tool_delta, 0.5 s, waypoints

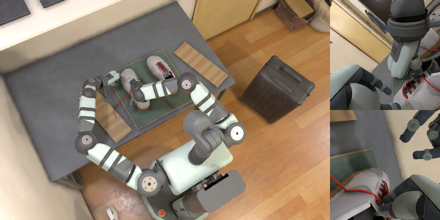R -72 1402 656, 25 94 25, -63 -4 78, 0, tips 12 37 105, 14 44 106, 5 37 62, -8 34 56. L -156 1335 643, 22 95 20, -65 30 -70, 8, tips 12 -24 105, 13 -54 105, 6 -36 62, -8 -34 56. Base. Camera 2260, 6 94 35, 100 -6 0

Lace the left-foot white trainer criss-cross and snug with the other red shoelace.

R500500491495538487500t501510496i502489496m500500495r500500496 L500500500500500500499t500500500i500500500m500500499r500501498 B500500500
